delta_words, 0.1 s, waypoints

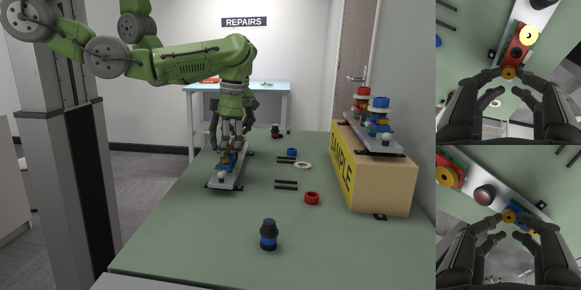R 10 276 782, -14 99 -3, 40 3 -92, 19, tips 18 -16 147, 18 19 147, -18 14 146, -18 -12 146. L 61 277 968, -3 99 16, -98 0 -18, 19, tips 18 18 147, 18 -18 147, -18 -14 145, -18 14 145. Base. Camera 366, -1 33 95, 100 2 0

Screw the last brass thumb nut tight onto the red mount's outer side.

R left 1 away 1 cw 6 close 14t500504499i500494498m500499500r500501500 L right 1 down 1 away 1 cw 6 close 16t500494498i500510497m500504499r500496499 B501500500
